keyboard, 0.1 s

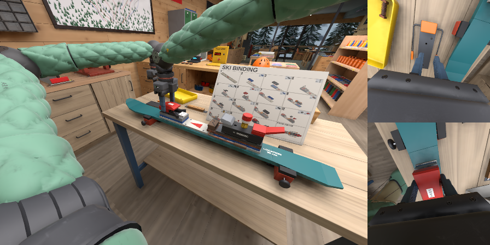R -74 255 525, 0 100 0, 54 0 84, 55. L -150 246 727, 0 100 0, -54 0 -84, 25. Base. Camera 1222, 0 55 83, 100 0 0

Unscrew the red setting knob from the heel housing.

R> f4 x10
